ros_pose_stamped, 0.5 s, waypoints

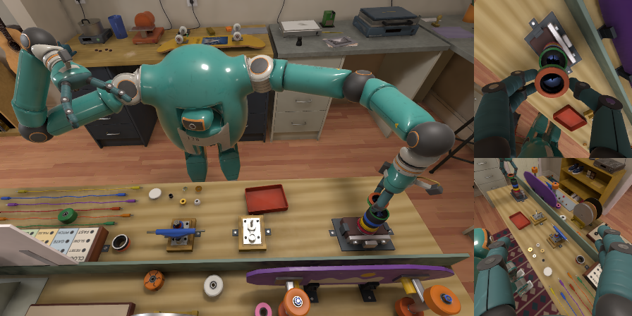R 277 -239 1214, 61 59 -53, 74 -67 10, 126, tips 0 -75 146, 12 74 147, -12 74 147. L 530 483 990, -1 0 -100, 68 -74 -1, 42, tips 0 30 145, 12 -30 146, -12 -30 147. Base. Camera 808 72 1543, -67 5 -74, 12 99 -4
right_pose: {position: {x: 0.2774, y: -0.2393, z: 1.2143}, orientation: {x: -0.790, y: -0.377, z: -0.459, w: 0.153}}
right_gripper: {position: 0.1261}
right_thumb: {thumb_x: 0.0000, thumb_y: -0.0749, thumb_z: 0.1456}
right_index: {index_x: 0.0115, index_y: 0.0736, index_z: 0.1467}
right_middle: {middle_x: -0.0115, middle_y: 0.0736, middle_z: 0.1467}
left_pose: {position: {x: 0.5304, y: 0.4826, z: 0.9898}, orientation: {x: -0.931, y: -0.364, z: 0.003, w: 0.003}}
left_gripper: {position: 0.0425}
left_thumb: {thumb_x: 0.0000, thumb_y: 0.0298, thumb_z: 0.1455}
left_index: {index_x: 0.0115, index_y: -0.0297, index_z: 0.1464}
left_middle: {middle_x: -0.0115, middle_y: -0.0299, middle_z: 0.1466}
base: {forward: 0.0000, left: 0.0000, turn_left: 0.000}

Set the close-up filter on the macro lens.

right_pose: {position: {x: 0.2776, y: -0.2391, z: 1.2139}, orientation: {x: -0.790, y: -0.377, z: -0.459, w: 0.153}}
left_pose: {position: {x: 0.5450, y: 0.4951, z: 0.9706}, orientation: {x: -0.932, y: -0.363, z: 0.003, w: 0.003}}
left_gripper: {position: 0.0275}
left_thumb: {thumb_x: 0.0000, thumb_y: 0.0164, thumb_z: 0.1423}
left_index: {index_x: 0.0115, index_y: -0.0197, index_z: 0.1445}
left_middle: {middle_x: -0.0115, middle_y: -0.0189, middle_z: 0.1445}
